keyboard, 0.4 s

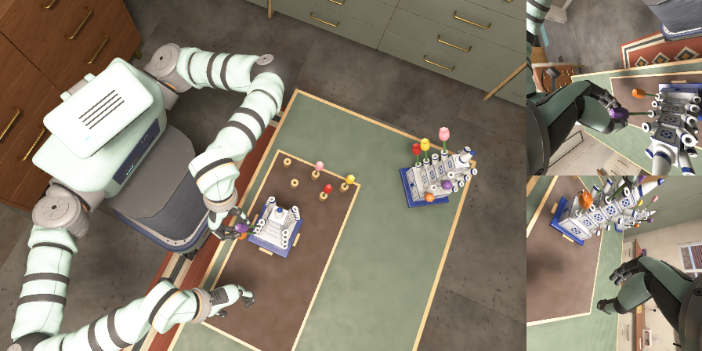R -65 897 -33, 20 91 -36, 88 0 48, 41, tips 12 12 105, 18 66 106, 3 66 105. L -50 835 136, 63 76 -17, 71 -47 52, 18, tips 13 -24 104, 17 -55 105, 3 -54 105. Base. Camera 1102, 0 96 29, 100 0 0

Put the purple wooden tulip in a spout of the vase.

L> d4 f7 w2 x15 thumb 1 0 -1
